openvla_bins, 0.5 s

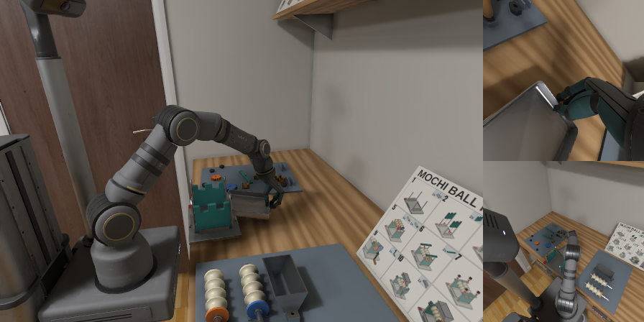R 96 156 1008, -31 90 31, 95 27 17, 0, tips 17 37 103, 25 48 107, 5 47 106. Base. Camera 1391, -5 -93 -37

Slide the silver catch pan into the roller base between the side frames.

136 121 145 127 114 125 0 129 129 127 128 128 128 128 128 128 128 128 128
